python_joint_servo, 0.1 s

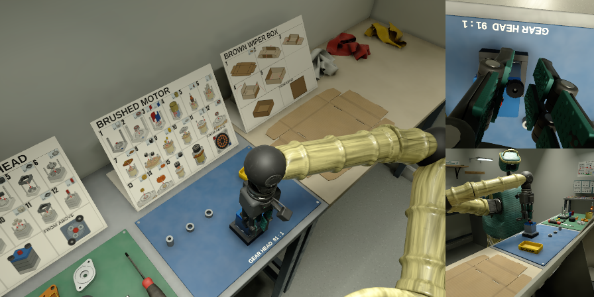R joints 109 48 100 131 -65 -99 -100, 487 -115 117, 1 0 -100, -11 99 0, 24. Torso joints 448. Camera 113 147 890, 61 -28 -74, -40 -92 1
arm.servo_j([1.902, 0.838, 1.742, 2.292, -1.135, -1.726, -1.741])
arm.gripper.move(0.024)
torso.move(0.448)

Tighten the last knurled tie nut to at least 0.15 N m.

arm.servo_j([1.869, 0.843, 1.770, 2.295, -1.146, -1.743, -1.978])
